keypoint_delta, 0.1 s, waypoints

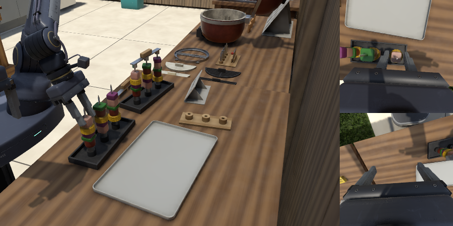R -375 375 541, 0 100 0, 48 0 88, 110. L -239 484 742, 40 91 -15, -35 0 -94, 39. Base. Camera 627, 0 54 84, 100 0 0

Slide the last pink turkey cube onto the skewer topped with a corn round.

R500500500500500500500500500 L501499500497500495500501504 B500500499
